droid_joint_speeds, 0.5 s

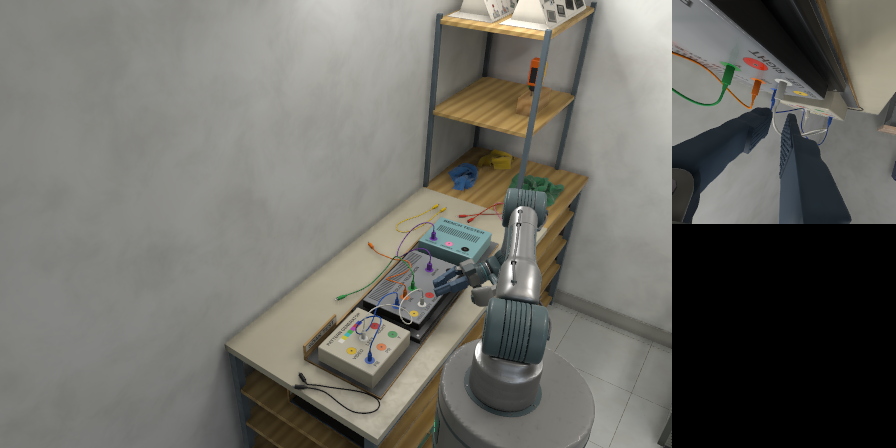R joints 89 76 78 57 84 -157, 245 -498 123, 83 45 -33, -48 88 -1, 16. Torso joints 337. Base. Camera 109 951 1325, 26 -79 -55, -95 -30 -2

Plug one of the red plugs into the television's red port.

[-0.28, -0.61, 0.37, -0.65, -0.68, 0.43, 0.82, 0.000, 0.000, 0.000, 0.000]
